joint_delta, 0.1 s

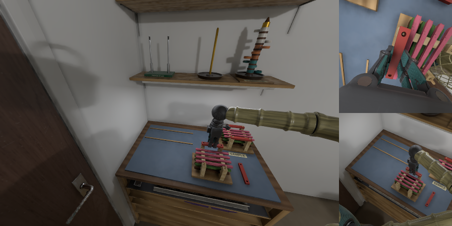R joints 116 65 61 118 -83 -81 -22, 635 -341 155, 0 -1 -100, -95 31 0, 21. Torso joints 671. Base. Camera 140 -11 694, 86 -9 -51, -11 -99 0

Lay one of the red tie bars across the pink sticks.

R495500495500494508500496 B500500500
